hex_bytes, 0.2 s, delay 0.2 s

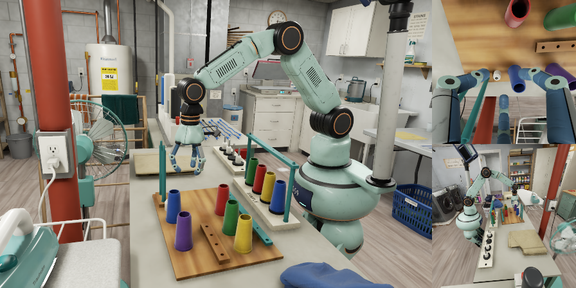R -68 353 872, 1 100 1, -24 1 -97, 54, tips 0 -35 146, 30 18 147, -30 18 147. Base. Camera 525, 2 29 96, 100 -5 0

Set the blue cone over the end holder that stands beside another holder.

7B48E78B78008008009E7800800800800800800800800800800800800
